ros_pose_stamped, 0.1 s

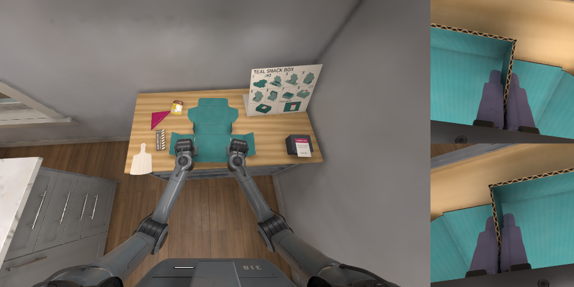R 470 -106 52, 14 0 -99, 1 100 1, 7. L 473 139 51, 14 0 -99, 1 100 0, 7. Base. Head 0 69. Camera 216 0 876, 36 0 -93, 0 -100 0
right_pose: {position: {x: 0.4698, y: -0.1060, z: 0.0516}, orientation: {x: 0.007, y: 0.997, z: 0.002, w: 0.071}}
right_gripper: {position: 0.0065}
left_pose: {position: {x: 0.4728, y: 0.1392, z: 0.0514}, orientation: {x: 0.004, y: 0.997, z: 0.001, w: 0.071}}
left_gripper: {position: 0.0069}
base: {forward: 0.0000, left: 0.0000, turn_left: 0.000}
head: {pan: -0.001, tilt: 1.199}

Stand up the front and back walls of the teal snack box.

right_pose: {position: {x: 0.4687, y: -0.1070, z: 0.0467}, orientation: {x: 0.006, y: 0.998, z: 0.001, w: 0.070}}
right_gripper: {position: 0.0004}
left_pose: {position: {x: 0.4681, y: 0.1367, z: 0.0783}, orientation: {x: 0.006, y: 0.993, z: 0.004, w: 0.117}}
left_gripper: {position: 0.0235}
base: {forward: 0.0001, left: 0.0000, turn_left: 0.000}
